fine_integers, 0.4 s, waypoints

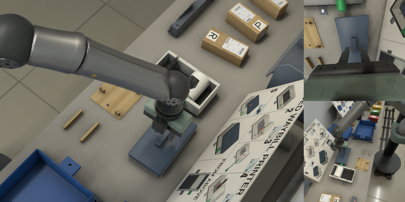R 408 -505 73, 0 0 -100, 6 -100 0, 33. Base. Camera -92 -783 1245, 41 27 -87, 62 -78 5
40793,-50544,7252,31403,887,27,3257,0,0,0

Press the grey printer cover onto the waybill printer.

40831,-50500,4409,31392,774,-8,3257,-32,4,0
